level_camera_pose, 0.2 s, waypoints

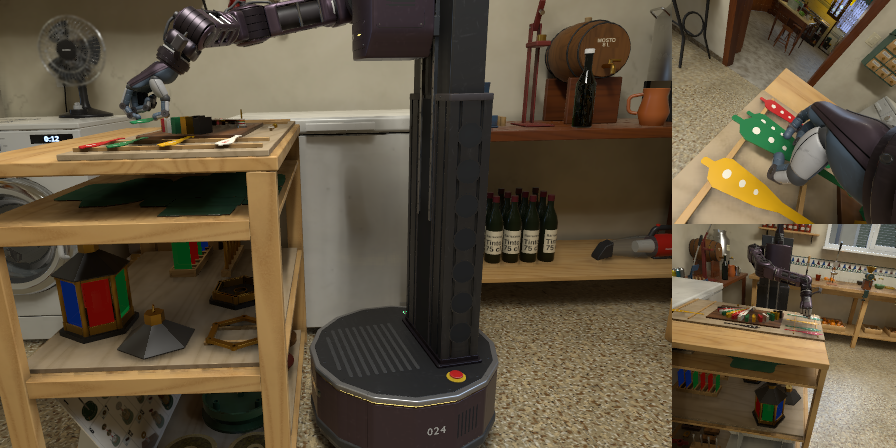R -367 53 957, 0 98 -17, -100 0 -2, 13, tips 14 20 90, 15 55 91, 5 37 58, -8 35 51, -18 34 47. Base. Camera 944, -1 27 96, 100 2 0
R408513489500598483400500498013t500500500i500500500m500500500r500500500l500500500 B500500500

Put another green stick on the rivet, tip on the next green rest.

R408510489500598483400500498010t500501500i500498499r500500501
